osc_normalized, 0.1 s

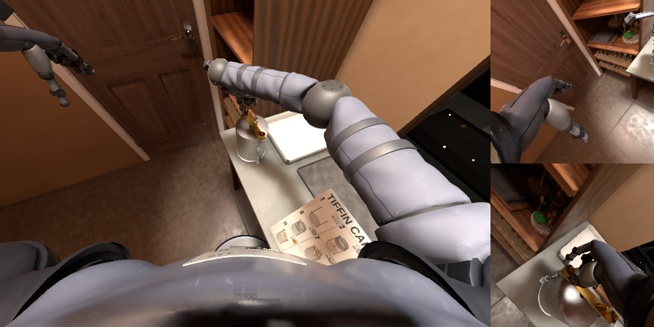R 667 1 1010, 0 0 -100, 66 -75 0, 6, tips 0 31 125, 31 60 126, 6 45 69, -10 42 62, -22 41 55. L 480 401 1242, 0 0 -100, -100 0 0, 96, tips 15 12 123, 21 -106 124, 4 -106 125, -13 -107 122, -28 -104 102. Base. Camera 117 0 1484, 51 0 -86, 0 -100 0

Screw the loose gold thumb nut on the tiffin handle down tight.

[0.000, 0.000, 0.000, 0.000, 0.000, 0.000, 1.00, 0.025, 0.023, -0.007, -0.017, -0.030, -0.014, 0.000, 0.000, 0.000, 0.000, 0.000, 0.000, 0.000, 0.000, 0.000, 0.000, 0.000, 0.000, 0.000, 0.000, 0.000, -1.00, 0.000, 0.000, 0.000, 0.000, 0.000, 0.000, 0.000, 0.000, 0.000, 0.000, 0.000, 0.000, 0.000, 0.000, 0.000, 0.000, 0.000, 0.000]
